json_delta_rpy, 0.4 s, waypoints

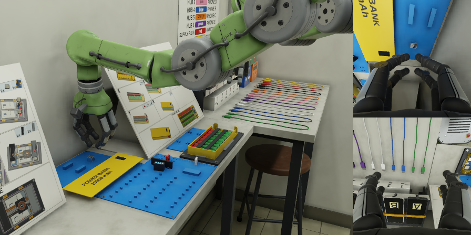R 328 -514 144, 0 0 -100, 0 100 0, 126, tips 18 -74 147, 18 74 147, -18 74 147, -18 -75 146. L 607 22 51, 5 -20 -98, 100 1 5, 10, tips 19 13 147, 18 -13 146, -18 -13 147, -18 13 147. Base. Camera 127 829 420, 29 -90 -31, -95 -32 3

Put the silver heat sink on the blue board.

{"right": {"position": {"x": -0.1, "y": 0.0, "z": 0.0}, "thumb": {"thumb_x": 0.0, "thumb_y": 0.3, "thumb_z": 0.1}, "index": {"index_x": 0.0, "index_y": -0.1, "index_z": 0.1}, "middle": {"middle_x": 0.0, "middle_y": -0.2, "middle_z": 0.1}, "ring": {"ring_x": 0.0, "ring_y": 0.3, "ring_z": 0.1}}, "left": {"position": {"x": 0.8, "y": -1.5, "z": 0.1}, "rotation": {"roll": -0.5, "pitch": -1.4, "yaw": -4.2}, "grip": 0.09, "thumb": {"thumb_x": -0.4, "thumb_y": 0.2, "thumb_z": -0.1}, "index": {"index_x": 0.0, "index_y": -0.1, "index_z": 0.1}, "middle": {"middle_x": 0.0, "middle_y": -0.1, "middle_z": 0.1}, "ring": {"ring_x": 0.0, "ring_y": -0.2, "ring_z": 0.0}}, "base": {"forward": 0.0, "left": -0.1, "turn_left": 0.0}}
